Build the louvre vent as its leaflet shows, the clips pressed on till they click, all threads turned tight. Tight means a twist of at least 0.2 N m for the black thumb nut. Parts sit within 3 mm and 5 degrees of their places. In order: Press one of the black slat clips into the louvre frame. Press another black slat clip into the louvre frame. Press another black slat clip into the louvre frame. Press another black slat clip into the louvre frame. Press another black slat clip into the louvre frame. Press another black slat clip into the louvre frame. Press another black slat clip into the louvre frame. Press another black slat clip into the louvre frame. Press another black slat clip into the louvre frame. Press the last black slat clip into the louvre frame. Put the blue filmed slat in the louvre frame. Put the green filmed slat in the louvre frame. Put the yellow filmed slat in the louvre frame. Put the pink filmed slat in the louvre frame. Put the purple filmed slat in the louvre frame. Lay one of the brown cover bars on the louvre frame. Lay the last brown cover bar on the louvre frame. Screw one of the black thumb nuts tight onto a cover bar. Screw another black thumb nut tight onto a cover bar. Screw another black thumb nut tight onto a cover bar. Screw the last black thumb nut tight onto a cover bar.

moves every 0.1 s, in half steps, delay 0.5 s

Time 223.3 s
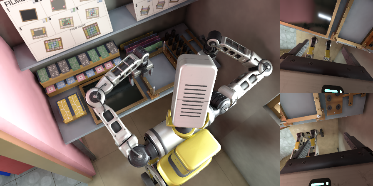C563 R586750425500600500585500553110e648722397 L498750404500600500585500553110e450702348

B511500518
B521501532
L495504504 B526501538
B521500530
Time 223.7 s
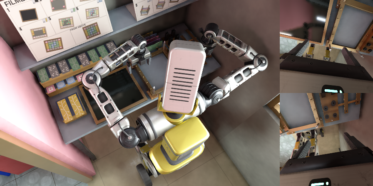C563 R585750435500600500588500548110e645722405 L496750420500600500588500548110e444702370

hold
hold
hold
hold
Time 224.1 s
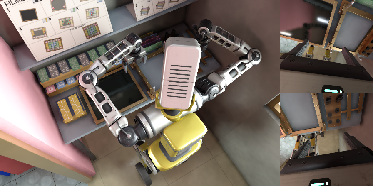C563 R578749441500600500586500552110e639722415 L490750421500600500586500552110e440702370

hold
hold
R502514514500502500460 L481500487
R501532532500504500460 L459500472
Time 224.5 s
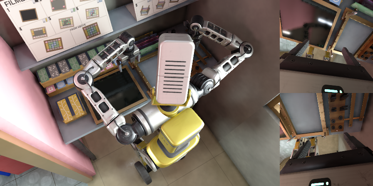C563 R569749448500600500583500556110e631722425 L482750423500600500583500556110e435702369

R500552550500506500460 L433500457
R501566563500508500461 L417500445
R503574571502508499500 L409500437
R502576574502508499500e487500515 L408500435e442508412
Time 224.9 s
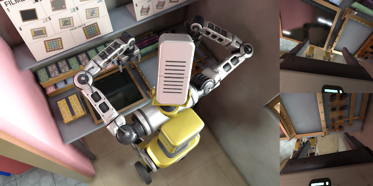C563 R569750448500600500583500556110e632722424 L482750423500600500583500556110e435702369

R503580566503508501500 L409500437e452506412
R502588558501508502500 L413500440
R501570537 L428500451
R499544513 L447500464
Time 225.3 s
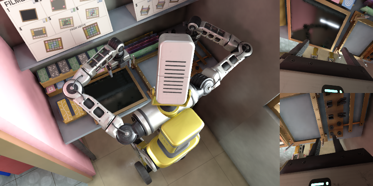C563 R569762459500600499585501552038e631722425 L467750413500600500583500556110e424704359

R501524502 L472500482
L491500495
hold
L500500500
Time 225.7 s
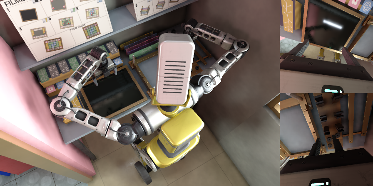C563 R570779472500600499588501547038e628722428 L448750400500600500583500556110e413706340

hold
hold
R500512500
R500526500
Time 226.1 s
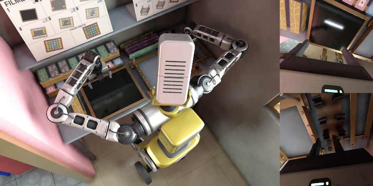C563 R570783473500600500588500547038e627722429 L443750397500600500583500556110e411708333

R500536500499502498500
R500540500
R500536500
R500526500502500499500
R500514500
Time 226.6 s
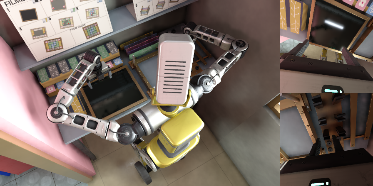C563 R570784473499600500588501547038e627723429 L443750397500600500583500556110e411708333

hold
hold
R500500500500500500462
hold
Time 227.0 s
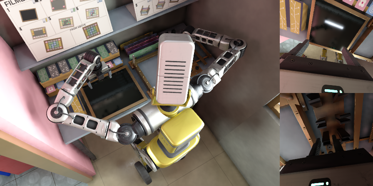C563 R570792473500600500589500546038e626723430 L443750397500600500583500556110e411708333

hold
hold
hold
hold
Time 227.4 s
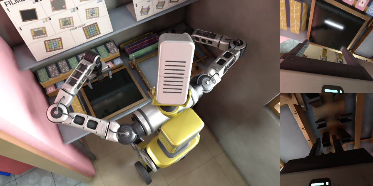C563 R570793473501600500589499546038e626723430 L443750397500600500583500556110e411708333

R500478500
R497456497
R481440482
R465436461
R447440445
R438450433
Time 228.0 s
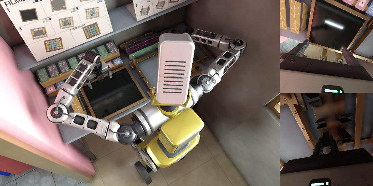C563 R570793472501600500589499546022e626723430 L443750397500600500583500556110e411708333

R431460428
R429466424
R427472423
R427480423499500503500
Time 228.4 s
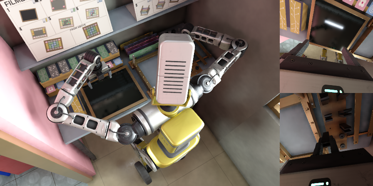C563 R565780467501600501589499546022e627722430 L443750397500600500583500556110e411708333

R426486421
R425490419
R423496420
R423500420e404458529
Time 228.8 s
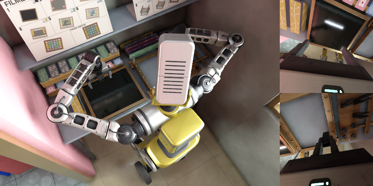C563 R550772452501600501589499546022e621717435 L443750397500600500583500556110e411708333

R423506420e394458523
R427514423e392468517
R436534434e397490515
R450552450e411508511
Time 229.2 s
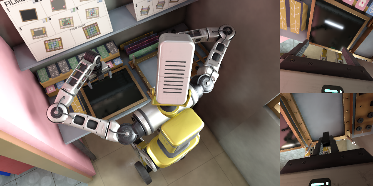C563 R536769437500600501589499546022e608709442 L443750397500600500583500556110e411708333

R470554472e443518510
R488544488499498503500e472518506
R497524499
R500508500
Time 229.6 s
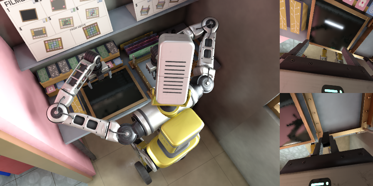C563 R519771418501600501589499547022e585701447 L443750397500600500583500556110e411708333

hold
R500500500
hold
Re503524507
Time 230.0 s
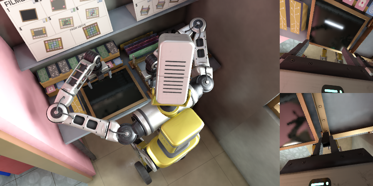C563 R514781413500600500588500547022e572704449 L443750397500600500583500556110e411708333

Re506550513
Re508560514
Re504558509
Re506558508
Re502562505
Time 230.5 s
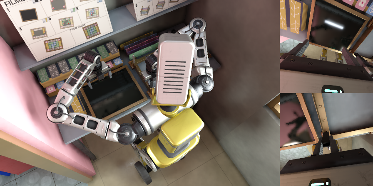C563 R514781413500600500588500547022e572704449 L443750397500600500583500556110e411708333

Re500564504
Re497550499
hold
hold
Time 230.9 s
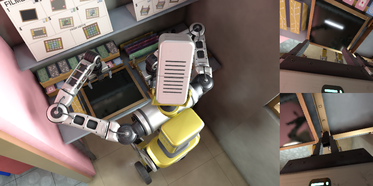C563 R514781413500600500588500547022e573715452 L443750397500600500583500556110e411708333

hold
hold
R502514499
R502526499500502500500
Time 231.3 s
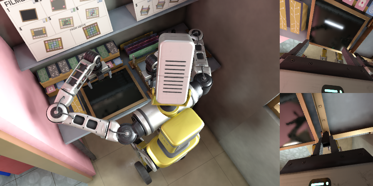C563 R514781413500600500588500547022e574728453 L443750397500600500583500556110e411708333

R502530499
R500526500
R500520500
R500516500
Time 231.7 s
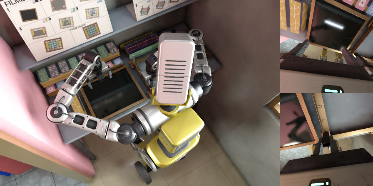C563 R514781413500600500588500547022e574728453 L443750397500600500583500556110e411707333

R500514500
R500516500
R500520500
R500524500
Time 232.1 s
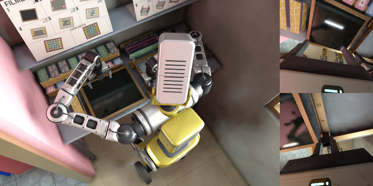C563 R514787413500600500589500546022e574731453 L443750397500600500583500556110e411707333

R500524500
hold
hold
hold
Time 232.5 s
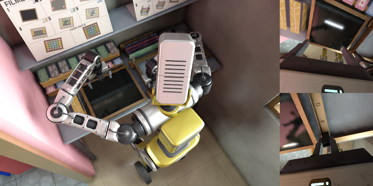C563 R514790413500600500589500546022e574733452 L443750396500600500583500556110e411707333

R500510500
R500498500
R500496500
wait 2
R500496500
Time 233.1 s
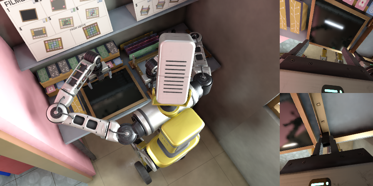C563 R514790413500600500589500546022e574733452 L443750396500600500583500556110e411707333

R500496500500500500517
hold
hold
hold
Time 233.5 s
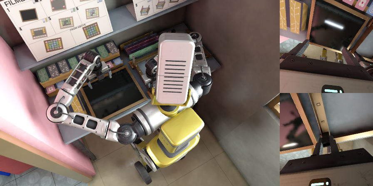C563 R514790413500600500589500546022e574733452 L443750397500600500583500556110e411707333

hold
hold
R500482500
R500458500
R501432502
